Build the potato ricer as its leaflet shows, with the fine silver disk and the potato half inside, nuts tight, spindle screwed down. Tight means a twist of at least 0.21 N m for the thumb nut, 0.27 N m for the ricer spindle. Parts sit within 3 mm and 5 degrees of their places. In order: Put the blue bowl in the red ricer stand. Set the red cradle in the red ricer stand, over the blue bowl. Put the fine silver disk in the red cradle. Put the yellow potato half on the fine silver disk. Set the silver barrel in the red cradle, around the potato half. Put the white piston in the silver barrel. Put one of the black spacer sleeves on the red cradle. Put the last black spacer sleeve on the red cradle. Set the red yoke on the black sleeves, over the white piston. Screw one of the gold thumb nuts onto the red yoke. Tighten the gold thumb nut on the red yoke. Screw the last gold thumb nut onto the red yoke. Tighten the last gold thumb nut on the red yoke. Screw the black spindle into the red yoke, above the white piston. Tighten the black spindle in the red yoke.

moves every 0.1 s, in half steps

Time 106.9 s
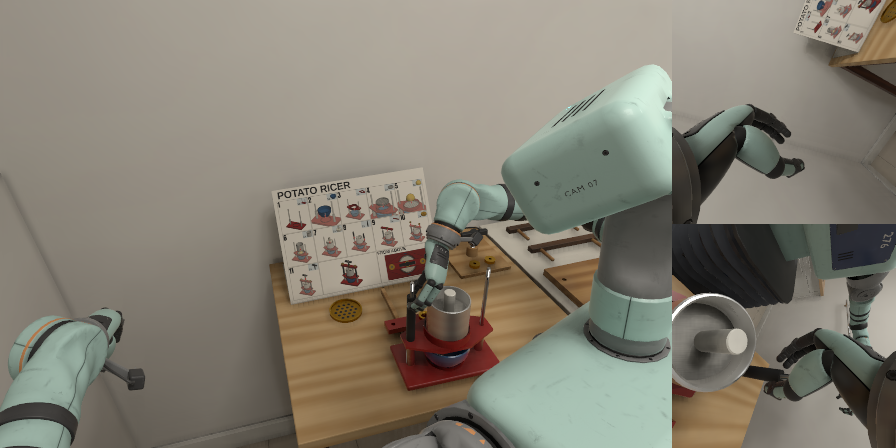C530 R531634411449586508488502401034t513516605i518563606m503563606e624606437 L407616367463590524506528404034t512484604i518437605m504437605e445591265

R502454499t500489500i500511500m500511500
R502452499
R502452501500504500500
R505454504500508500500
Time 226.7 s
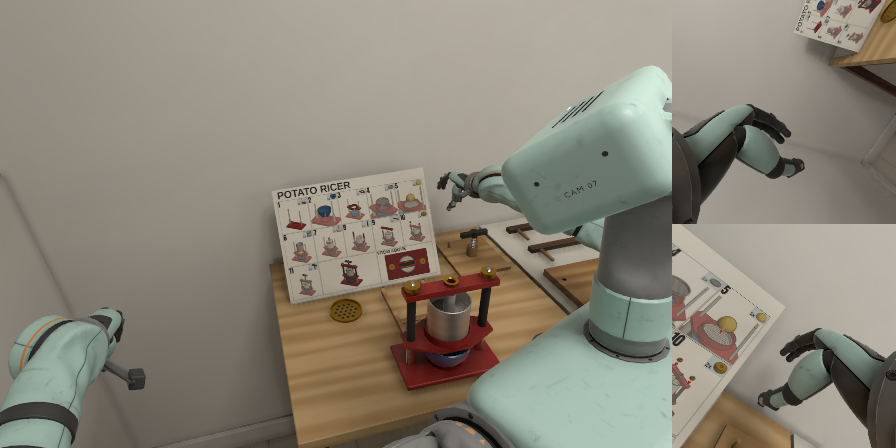C530 R569637516476589539485457589059t512504605i518575606m504575606e637623428 L407616367463590524506528404034t512484604i518437605m504437605e445590264

R576560495458508467500e477518500
R561552484460500474500e479516500
R547542480464496479500e481512501
R533532478473494486500e483508501
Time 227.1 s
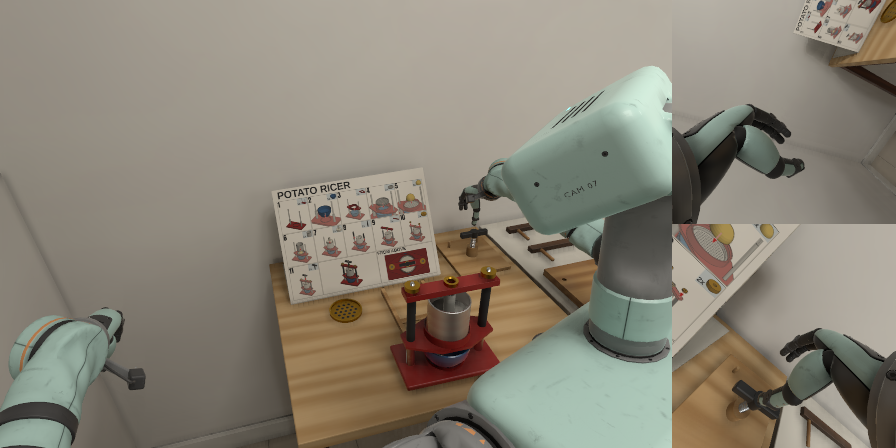C530 R584650513496599510480489597059t512504605i518575606m504575606e633627428 L407616367463590524506528404034t512484604i518437605m504437605e445590264

R521522483480494490500e487504501
R513512489487496494500e491502502
R506502493e494502500
hold
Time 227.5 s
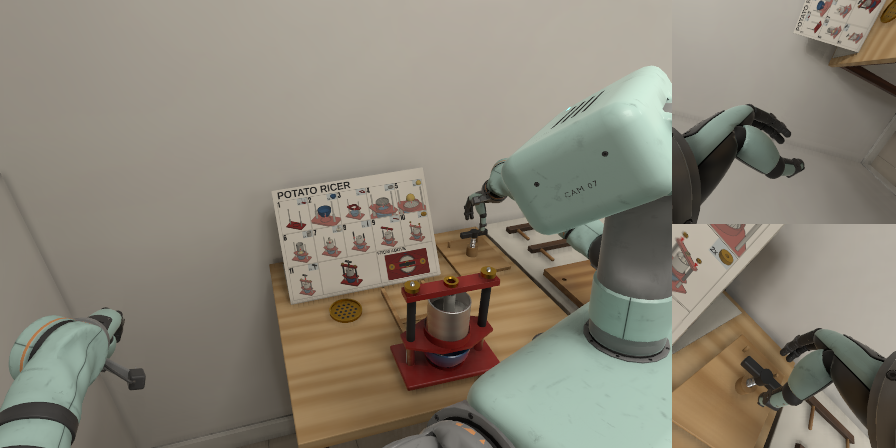C530 R587654511500600500476500597059t512504605i518575606m504575606e632628428 L407616367463590524506528404034t512484604i518437605m504437605e445590264

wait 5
R501496498
hold
hold
R501508498t500501500m500498500
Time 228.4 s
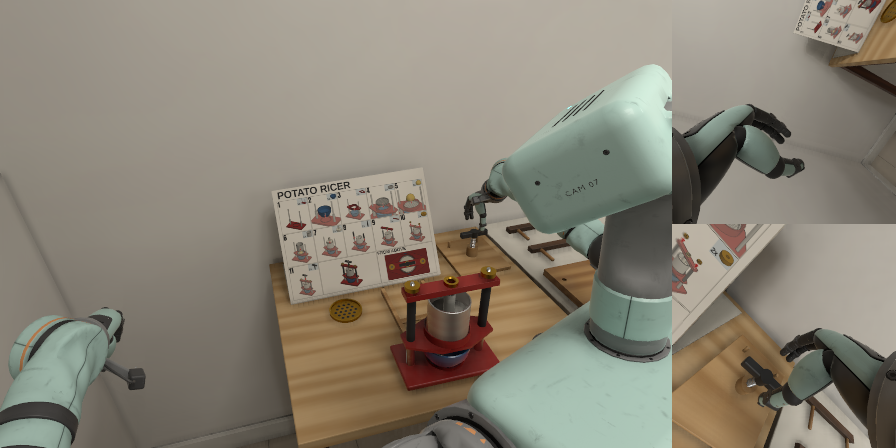C530 R587654510500600500477500597059t512504605i518575606m504575606e632628428 L407616367463590524506528404034t512484604i518437605m504437605e445590264

R501520498t500504500i500497500m500495500
R501526498
R501524498t500504500i500497500m500495500
R502520499t500504500i500496500m500495500
